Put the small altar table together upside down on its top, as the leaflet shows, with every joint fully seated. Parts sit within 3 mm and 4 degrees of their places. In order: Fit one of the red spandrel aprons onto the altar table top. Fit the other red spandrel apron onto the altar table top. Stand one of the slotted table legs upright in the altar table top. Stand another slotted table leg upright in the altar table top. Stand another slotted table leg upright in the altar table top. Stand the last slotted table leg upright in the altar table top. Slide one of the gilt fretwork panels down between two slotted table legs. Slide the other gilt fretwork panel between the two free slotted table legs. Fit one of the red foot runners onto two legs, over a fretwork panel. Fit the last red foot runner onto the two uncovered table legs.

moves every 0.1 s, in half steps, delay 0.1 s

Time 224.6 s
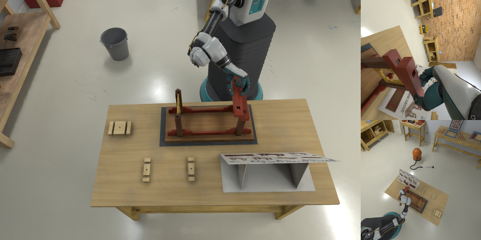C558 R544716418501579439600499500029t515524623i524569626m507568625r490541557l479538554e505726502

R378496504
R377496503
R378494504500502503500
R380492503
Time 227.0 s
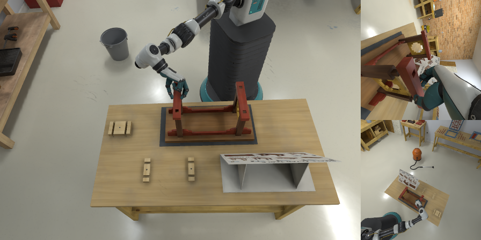C558 R484722420501579438600499501029t515524623i524569626m507568625r490541557l479538554e491710510

hold
R502500506495498497500
R501502507491498495500
R499504508489498493500
R501504507489500493500
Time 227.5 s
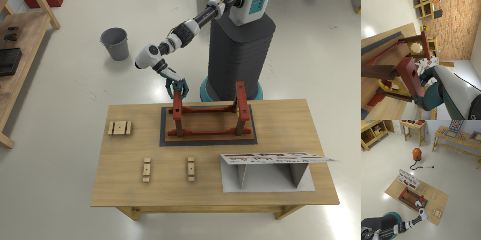C558 R484722420503577436600497502029t515524623i524569626m507568625r490541557l479538554e490711511

R502508509492500493500
R503510508493500495500
R502506506
hold
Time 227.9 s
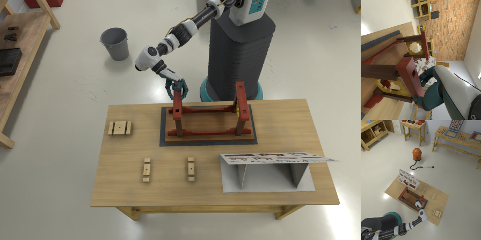C558 R484724420507573432600493502029t515524623i524569626m507568625r490541557l479538554e487714514

hold
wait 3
R504498505
R504500505
R504504505
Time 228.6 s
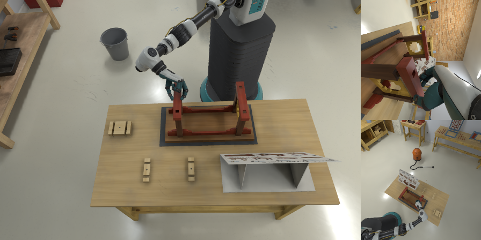C558 R484725420507573432600493502029t515524623i524569626m507568625r490541557l479538554e487715515

R502506506
R502506506
R502506506
R504508505
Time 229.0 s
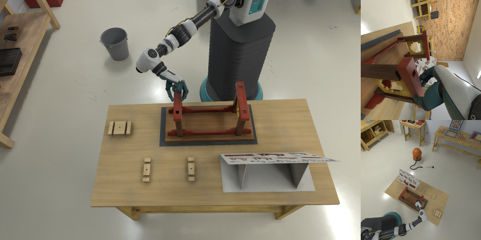C558 R484727420507573432600493503029t515524623i524569626m507568625r490541557l479538554e486715515

R502508506
R502508506
R502506506
R504508505
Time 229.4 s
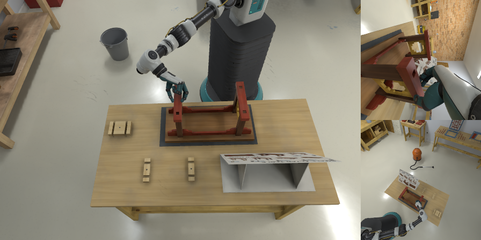C558 R484729420507573432600493503029t515524623i524569626m507568625r490541557l479538554e486716516

hold
R502500506
hold
hold
